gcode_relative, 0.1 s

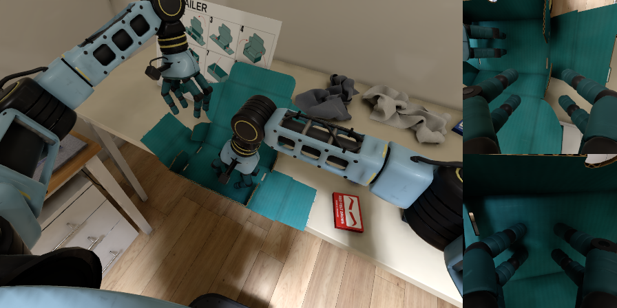R 426 134 802, 3 20 -98, 13 97 20, 30, tips 19 -23 131, 19 24 131, -19 23 131, -19 -23 131. L 500 275 927, -20 -21 -96, 11 97 -23, 49, tips 19 33 131, 19 -33 131, -19 -33 131, -19 33 131. Base. Head 20 52. Camera 121 26 1303, 58 21 -79, 34 -94 0

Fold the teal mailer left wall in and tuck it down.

T1 G91 G1 X0.0 Y0.0 Z0.0 A0.0 B0.0 C0.0 S38.0
T2 G91 G1 X8.9 Y-2.7 Z-11.5 A3.3 B1.9 C-0.3 S50.0
